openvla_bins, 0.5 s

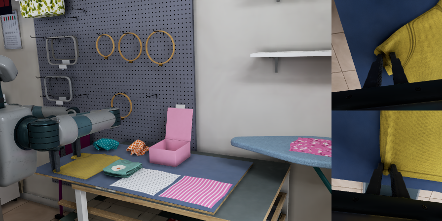R -593 317 1761, 5 98 20, 87 6 -48, 19. L -541 269 1989, 4 98 20, 87 6 -48, 20. Base. Camera 657, -4 -98 -20

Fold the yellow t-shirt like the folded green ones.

128 128 128 128 128 129 28 128 128 127 128 128 127 29 128 128 128
